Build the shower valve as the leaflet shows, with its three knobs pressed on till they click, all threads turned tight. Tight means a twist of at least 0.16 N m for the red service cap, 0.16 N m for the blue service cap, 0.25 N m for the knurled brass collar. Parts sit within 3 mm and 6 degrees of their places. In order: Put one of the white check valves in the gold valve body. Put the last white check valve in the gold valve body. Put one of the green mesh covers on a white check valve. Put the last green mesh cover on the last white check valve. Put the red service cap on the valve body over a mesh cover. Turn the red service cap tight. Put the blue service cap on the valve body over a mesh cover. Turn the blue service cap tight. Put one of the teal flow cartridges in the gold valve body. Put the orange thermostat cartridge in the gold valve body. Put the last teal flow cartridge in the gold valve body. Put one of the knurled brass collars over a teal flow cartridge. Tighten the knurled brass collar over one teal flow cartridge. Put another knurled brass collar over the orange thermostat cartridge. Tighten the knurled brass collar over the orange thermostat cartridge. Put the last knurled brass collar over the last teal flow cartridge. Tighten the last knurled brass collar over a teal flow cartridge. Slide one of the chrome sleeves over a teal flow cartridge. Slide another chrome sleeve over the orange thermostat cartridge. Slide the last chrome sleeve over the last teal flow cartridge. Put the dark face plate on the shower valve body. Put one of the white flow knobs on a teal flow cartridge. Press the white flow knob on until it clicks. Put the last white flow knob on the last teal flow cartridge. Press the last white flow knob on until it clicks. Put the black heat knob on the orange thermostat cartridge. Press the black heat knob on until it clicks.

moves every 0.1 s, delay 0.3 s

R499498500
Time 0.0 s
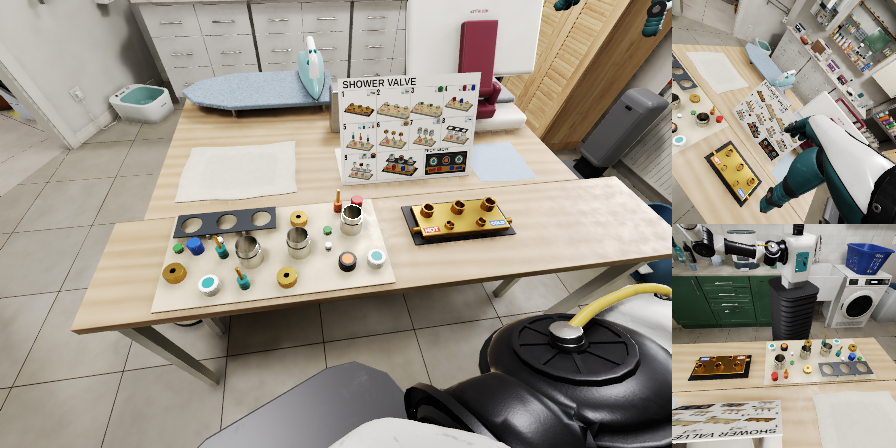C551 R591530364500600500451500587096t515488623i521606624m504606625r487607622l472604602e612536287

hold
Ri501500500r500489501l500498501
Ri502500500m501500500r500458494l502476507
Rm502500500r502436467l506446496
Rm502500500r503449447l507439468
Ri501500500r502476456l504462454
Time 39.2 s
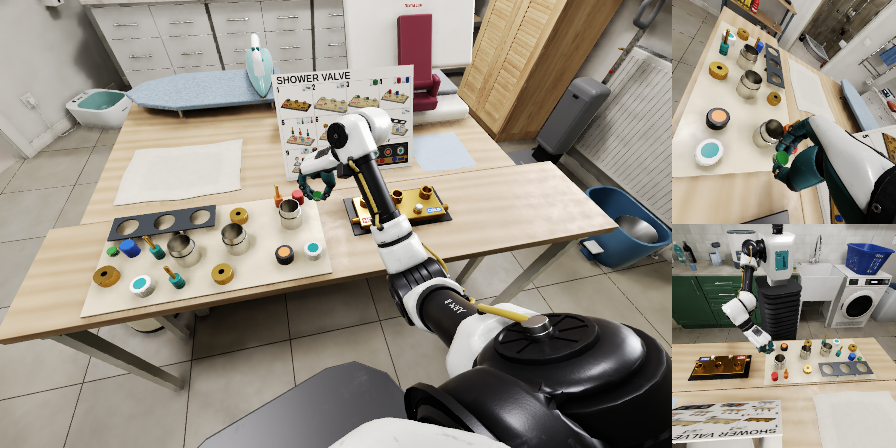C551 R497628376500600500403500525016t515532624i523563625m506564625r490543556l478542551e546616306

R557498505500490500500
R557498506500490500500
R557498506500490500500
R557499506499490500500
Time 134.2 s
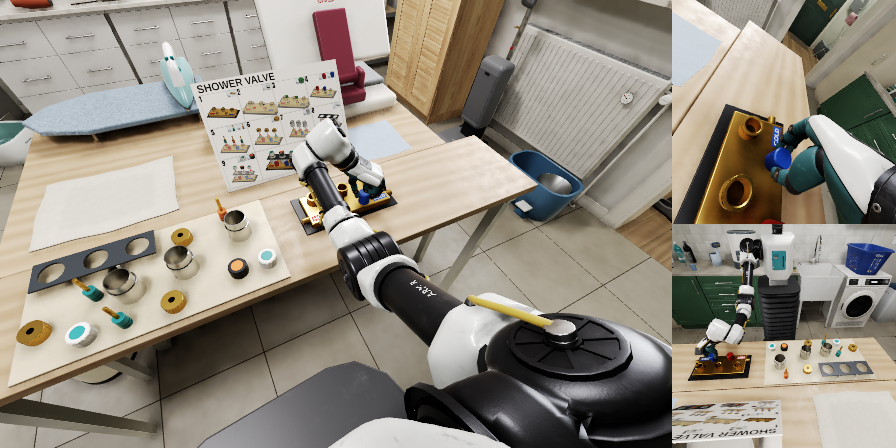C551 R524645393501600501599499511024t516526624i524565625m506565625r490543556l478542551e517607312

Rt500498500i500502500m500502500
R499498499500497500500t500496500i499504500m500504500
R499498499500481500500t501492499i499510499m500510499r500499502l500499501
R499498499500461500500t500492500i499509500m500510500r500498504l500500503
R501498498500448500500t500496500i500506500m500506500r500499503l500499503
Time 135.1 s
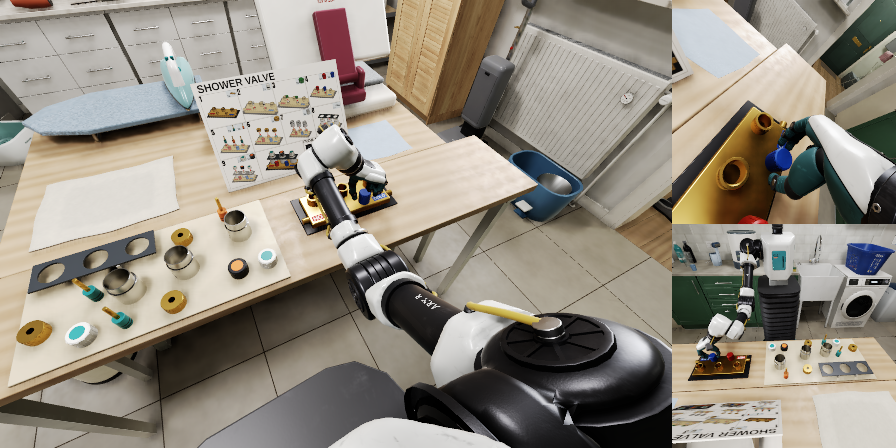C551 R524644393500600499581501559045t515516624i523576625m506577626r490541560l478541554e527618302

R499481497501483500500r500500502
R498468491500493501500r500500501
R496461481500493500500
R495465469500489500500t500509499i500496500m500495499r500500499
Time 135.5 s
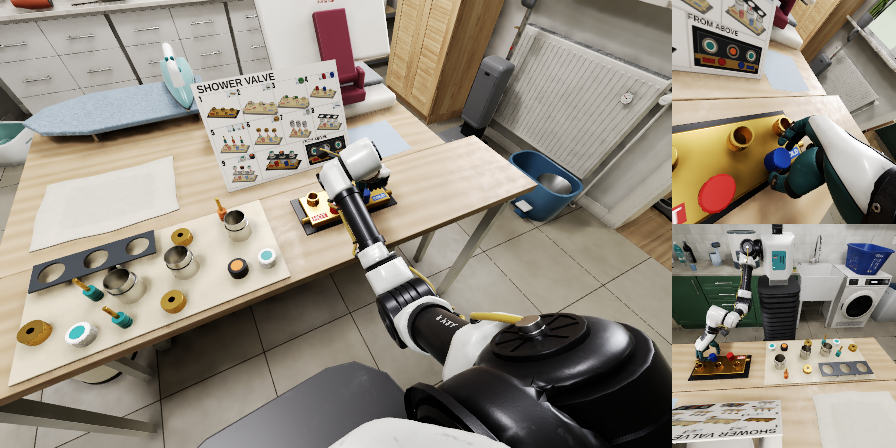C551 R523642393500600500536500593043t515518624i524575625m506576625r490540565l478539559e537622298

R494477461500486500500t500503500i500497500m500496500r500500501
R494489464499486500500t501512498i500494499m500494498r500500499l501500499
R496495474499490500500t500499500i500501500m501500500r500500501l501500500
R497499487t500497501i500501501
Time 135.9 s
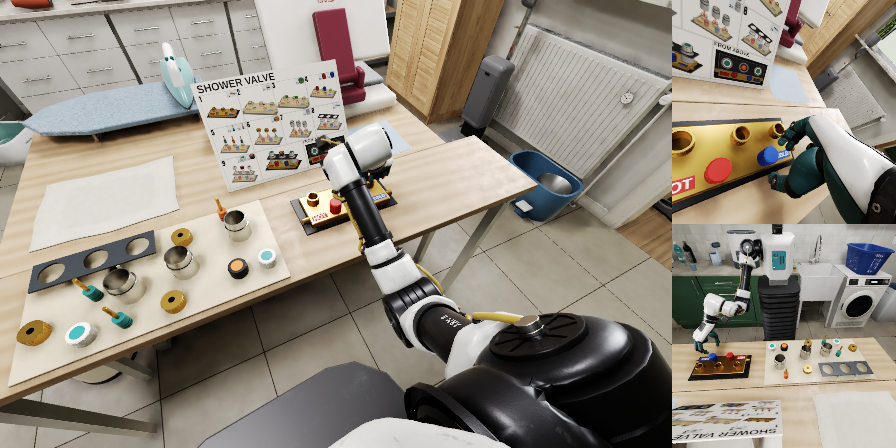C551 R522630385500600500525500597037t515522624i524573625m506574625r490540565l478539559e540624295

Rt499494501i500502501m500502501l500500501
R499498499
R500498499500500500500
hold
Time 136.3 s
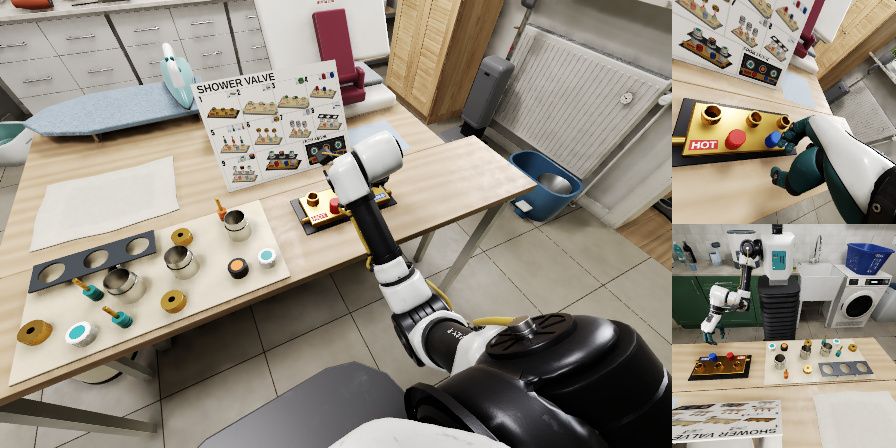C551 R521629377500600500513500599035t515523624i524573626m507572625r490540566l479539559e542626292

B500500502
B500500508
R499498499 B500500518
B500500528
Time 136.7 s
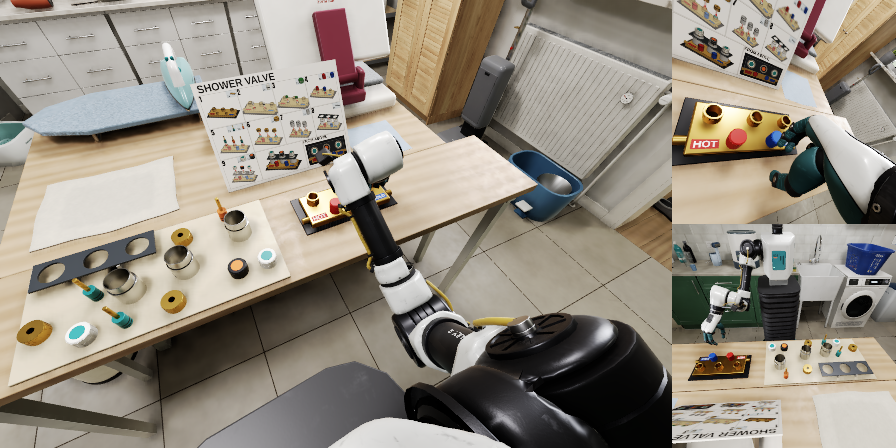C551 R521629376500600499513501599037t515521624i524572626m506572625r490540566l479539560e542626292

B500500537
B500500546
B500500555
B500500563
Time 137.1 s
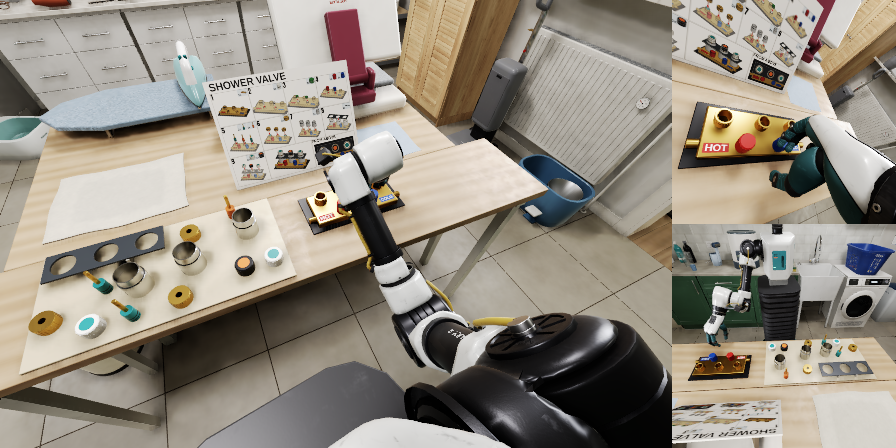C551 R521629376500600499513501599037t515521624i524572626m506572625r490540566l479539560e541626292

B500500569
B500500575
B500500579
B500500583
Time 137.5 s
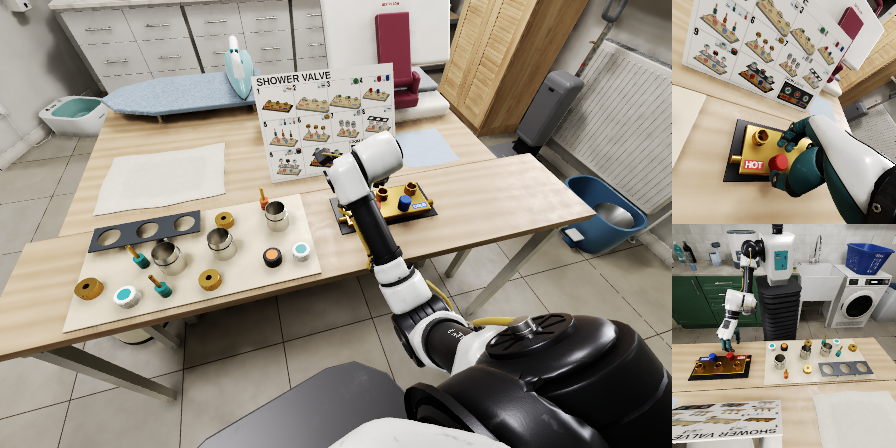C551 R521629376500600499513501599037t515521624i524572626m506572625r490540566l479539560e540626293

B500500584
B500500586
B500500588
B500500585
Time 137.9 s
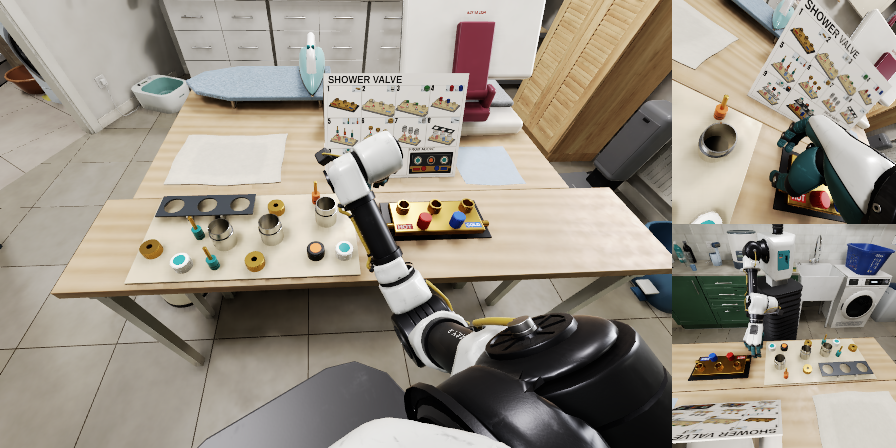C551 R521629376500600499513501599037t515521624i524572626m506572625r490540566l479539560e540626293

B500500582
B500500580
B500500576
B500500571
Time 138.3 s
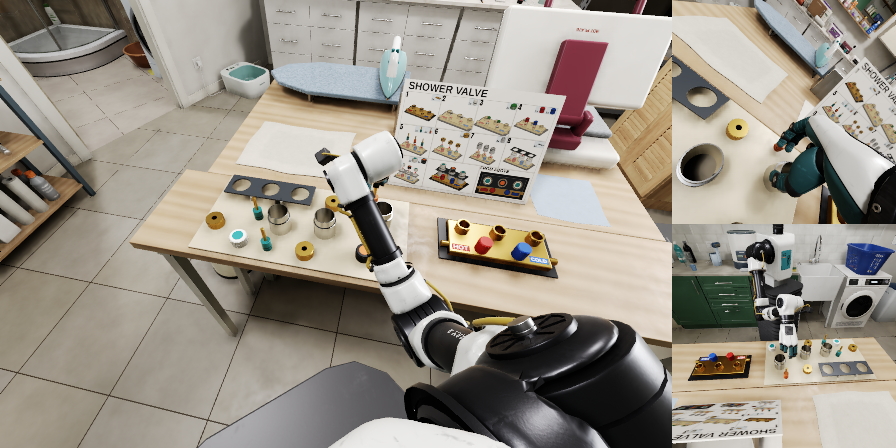C551 R521629376500600499513501599037t515521624i524572626m506572625r490540566l479539560e540626293

B500500565
B500500557
B500500548
B500500540
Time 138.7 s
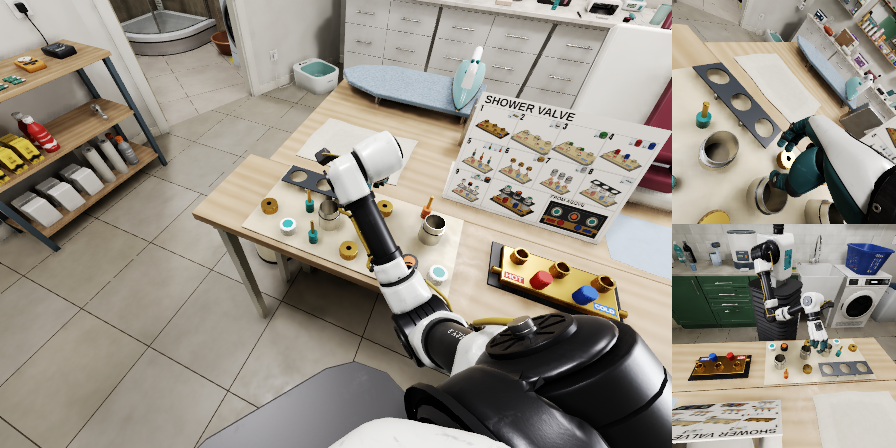C551 R521629376500600499513501599037t515521624i524572626m506572625r490540566l479539560e541626293

B500500530
B500500520
B500500511
hold
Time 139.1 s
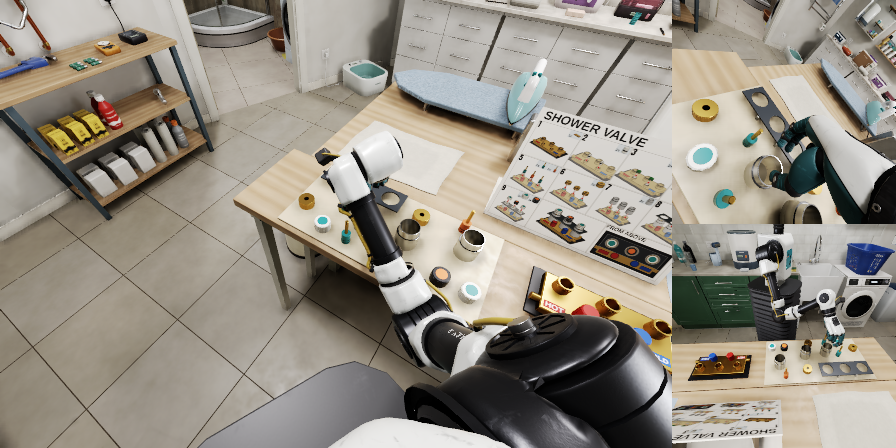C551 R521629376500600499513501599037t515521624i524572626m506572625r490540566l479539560e542626292

hold
R499498498
R499499495500499500500
R497499490500496500500
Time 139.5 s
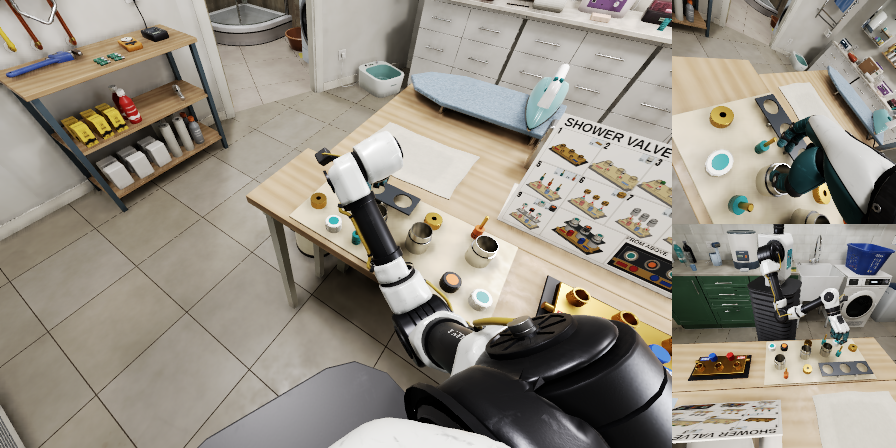C551 R521629376500600499513501599037t515521624i524572626m506572625r490540566l479539560e542626292

R496501481501492500500
R494502473501489500500
R493503468500488500500
R492502469500488500500
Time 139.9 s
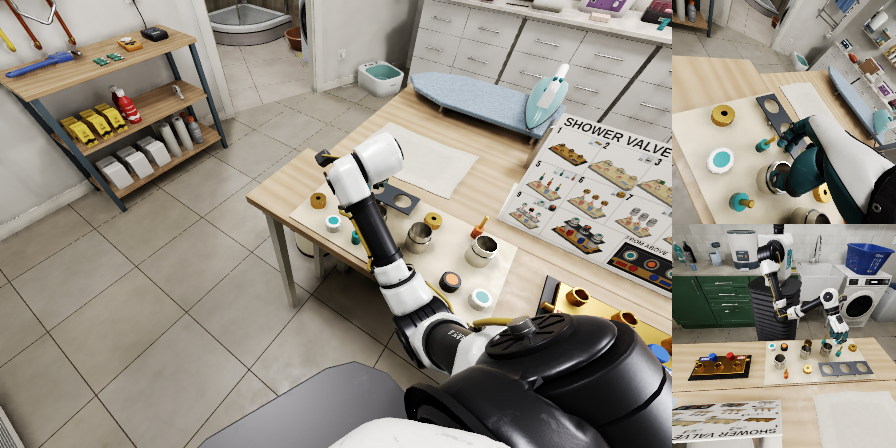C551 R520629374500600499510501599037t515521624i524572626m506572625r490540566l479539560e543627289

R494502475500490500500
R495501482500492500500
hold
R498499496
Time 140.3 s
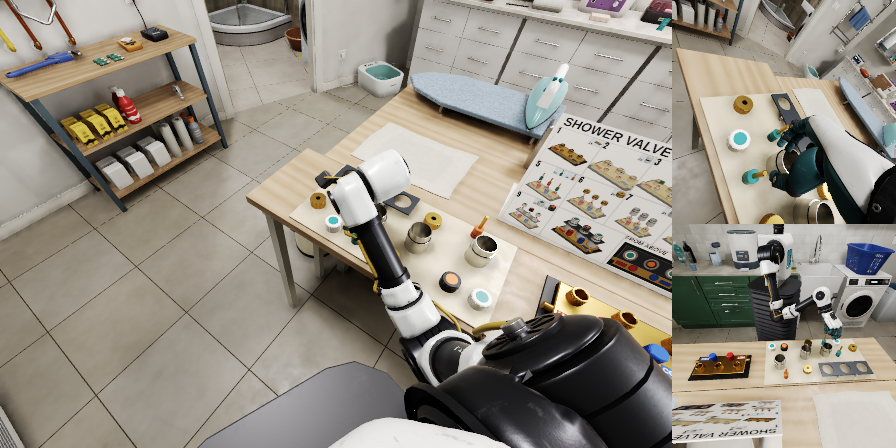C551 R518630363500600500495500600037t515521624i524572626m506572625r490540566l479539560e546631281

hold
hold
hold
hold
hold
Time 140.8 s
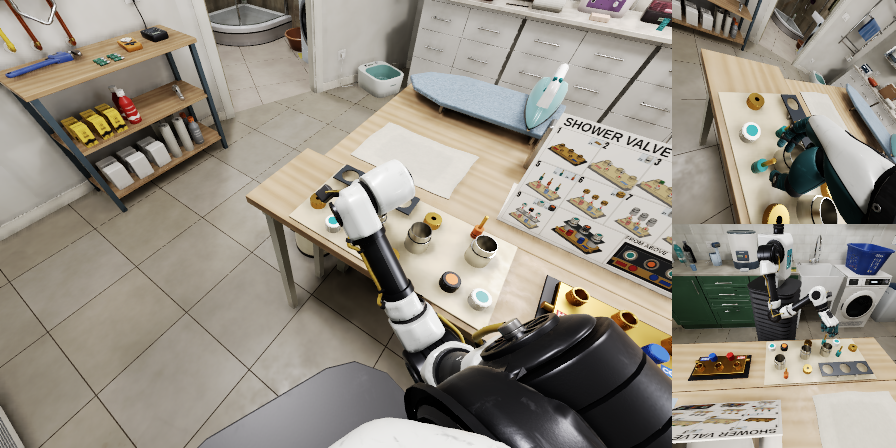C551 R517631360500600500490500599037t515521624i524572626m506572625r490540566l479539560e546631279

R499499500
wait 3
R498504498
R498510497
R498521497
R499527498500500501500
R499529498
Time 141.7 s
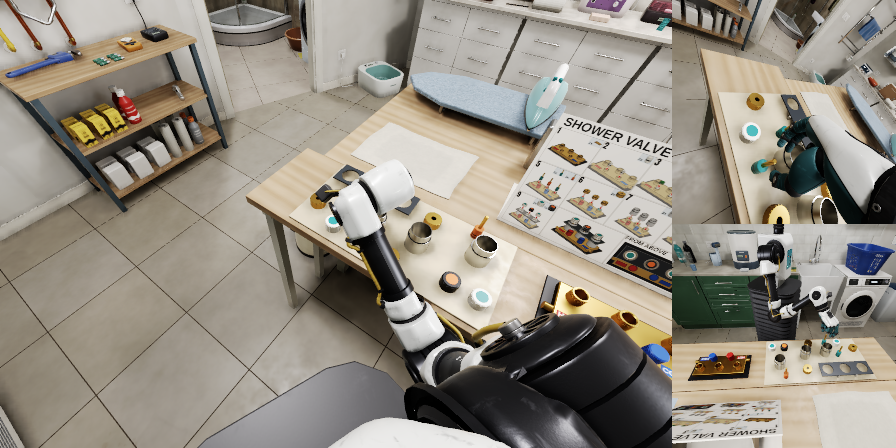C551 R517632360500600500490500599037t515521624i524572626m506572625r490540566l479539560e546632277

R499524499
R499518499
R499513499
R499506499
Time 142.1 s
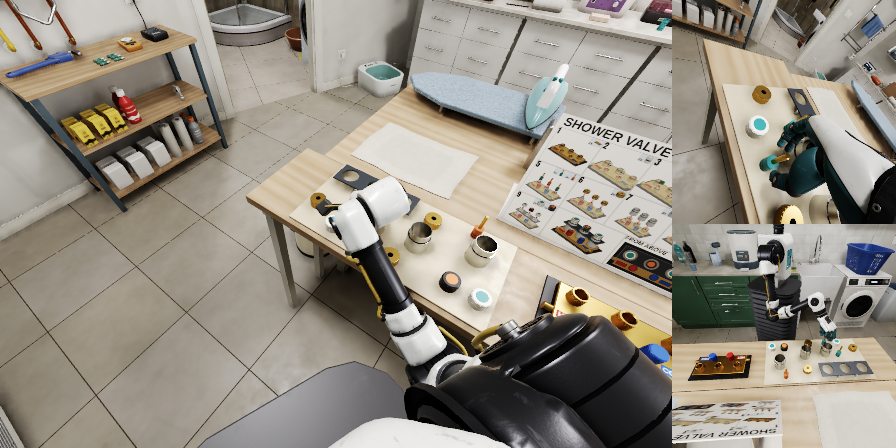C551 R516642360499600500490500599037t515521624i524572626m506572625r490540566l479539560e548633272

hold
hold
Rt500506500i500493500m500494500
Rt500512500i500487500m500488500
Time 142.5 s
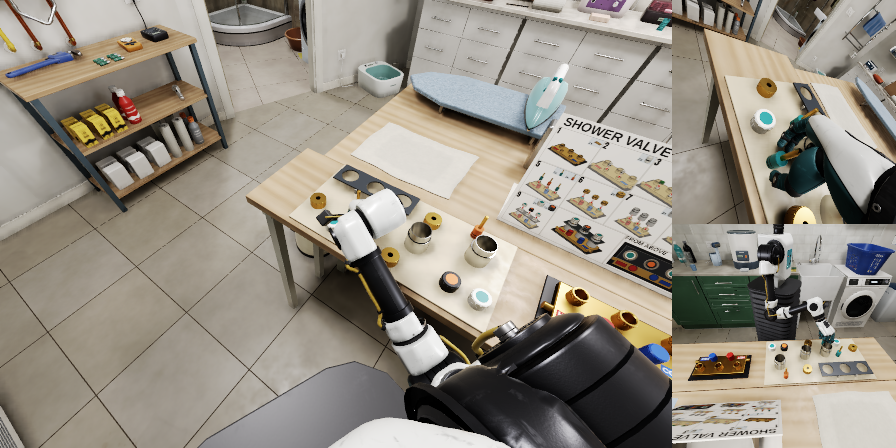C551 R516647360499600500490500599037t515521624i524572626m506572625r490540566l479539560e548633270

Rt500512500
Rt500505499i500497499m500498499r500500499
Rt501510497i499496498m500497498r500500497l500500498
Rt502516495i499494497m500494497l501500497
Ri499492497m500493497r500500497
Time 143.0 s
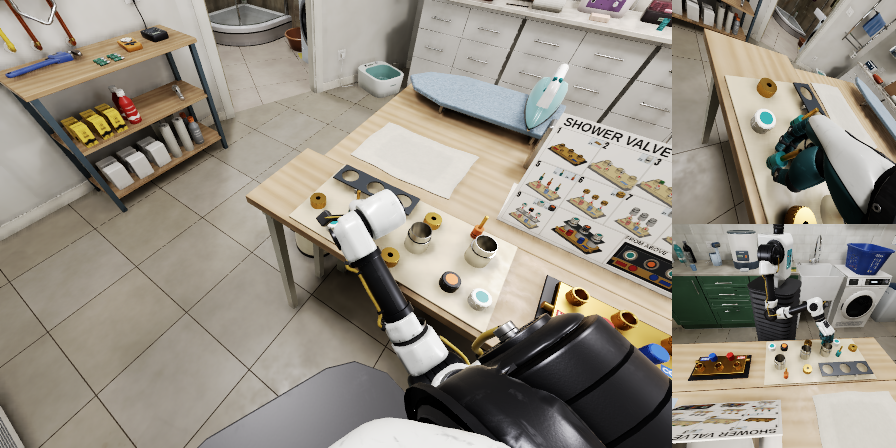C551 R516647360499600500490500599019t515529625i524562626m506563626r490540566l479539560e548633270

Rm500492497r500500497l501501497
Rt501515496i498492498r500500497
Rr500500497l500500498
Rt501515495r500500497l500500498
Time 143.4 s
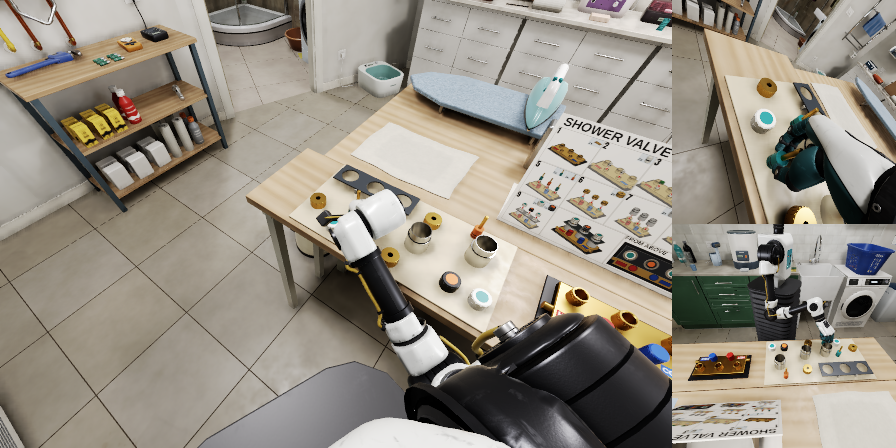C551 R516647360499600500490500599017t515531624i524562625m506564625r490540563l479539557e548633270

hold
R499495500r500501497l500501498
R499488499
R499476500
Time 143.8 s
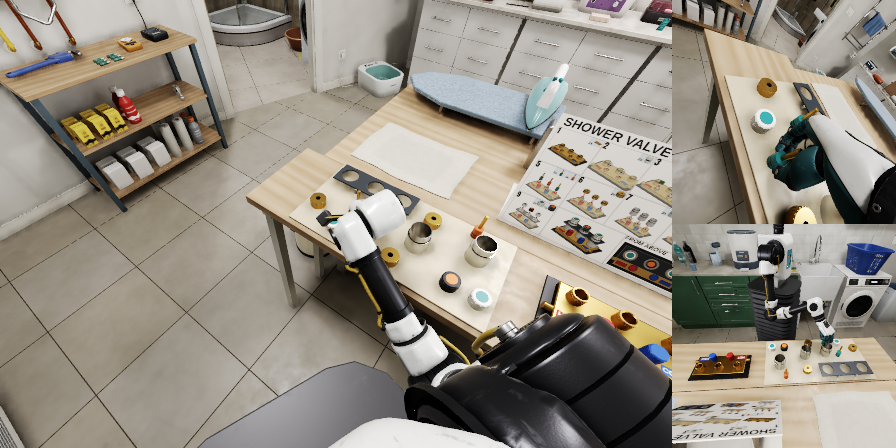C551 R516647360499600500490500599017t515531624i523562625m506564625r490540560l479540554e548633270

R500462500r500501499l500501498
R505454506500501499500
R513451513
R522458522500502500500r499501499
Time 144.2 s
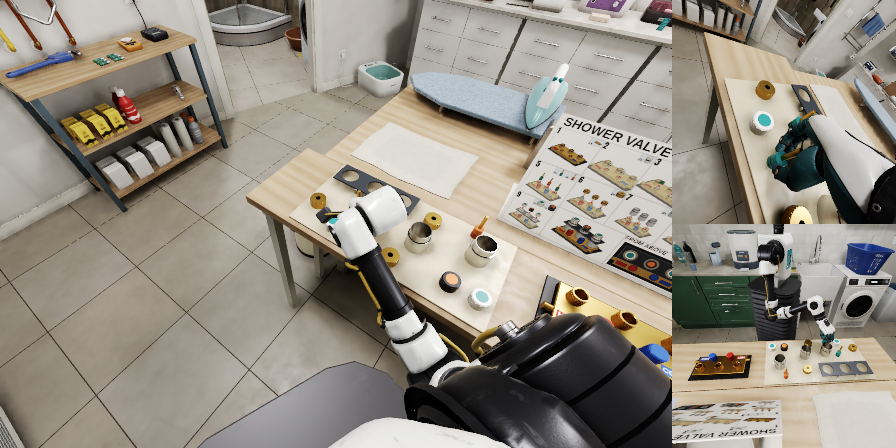C551 R516642360499600500490500599017t515531624i523562625m506564625r490541557l478541552e547633274

R531470531500502500500
R536484535
R536492535500502500500
R529496529
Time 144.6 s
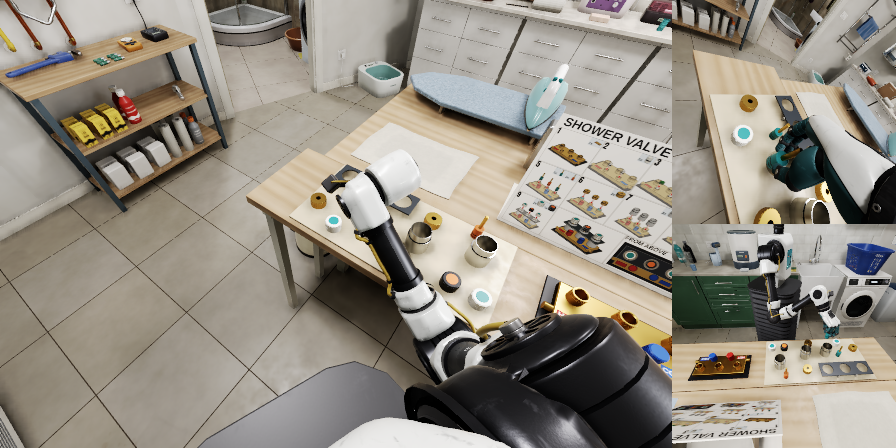C551 R522625366500600500491500600017t515531624i523562625m506564625r490542556l478542551e560624289

R520498520500502500500
R511498512
R504498505
R501498501501500500500
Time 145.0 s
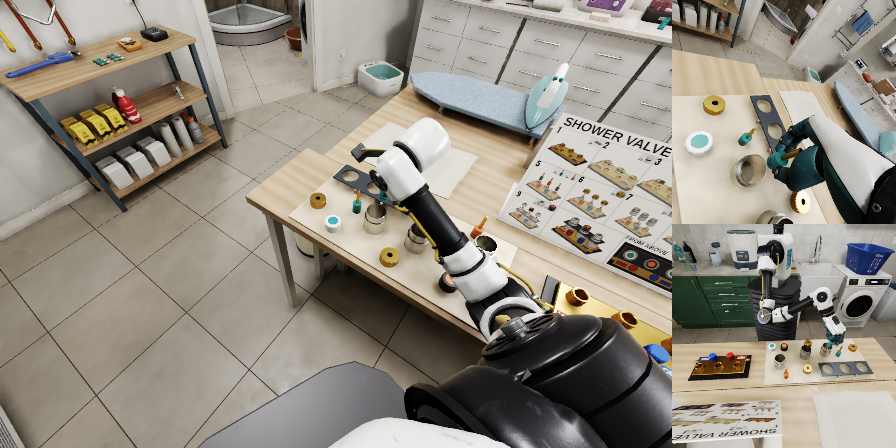C551 R535623379500600499494501600017t515531624i523562625m506564625r490542556l478542551e576613296

hold
hold
hold
B500500495
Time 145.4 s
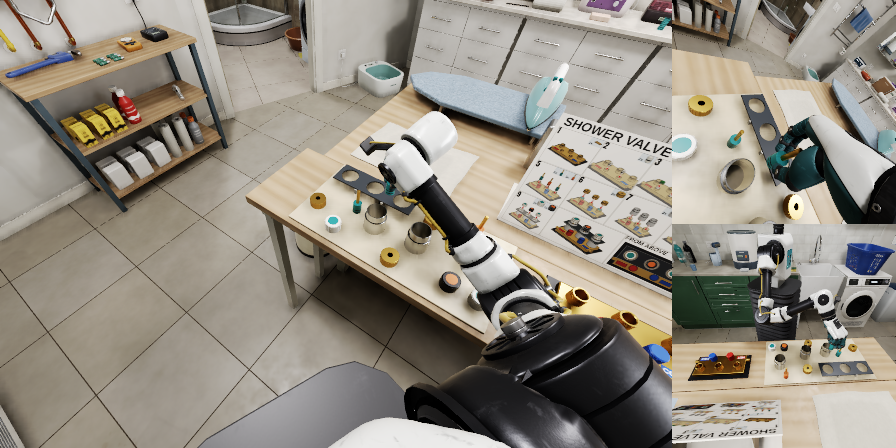C551 R537623381500600500495500600017t515531624i523562625m506564625r490542556l478542551e577611297

B500500486
B500500474
B500500463
B500500453
